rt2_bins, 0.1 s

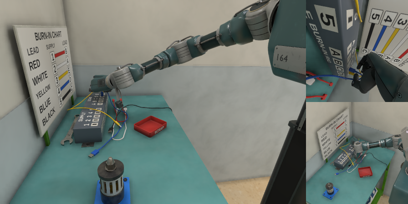R 614 -468 907, 0 -88 -48, 100 0 0, 6, tips 17 32 107, 18 63 108, 6 44 71, -10 40 64, -21 38 58. Base. Camera 516 367 1194, -17 -91 -39, -98 17 4

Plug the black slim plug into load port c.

0 128 133 130 128 128 128 226 128 131 128 128 127 128 128 128 128 128 128 128 128 128 128 128 128 128
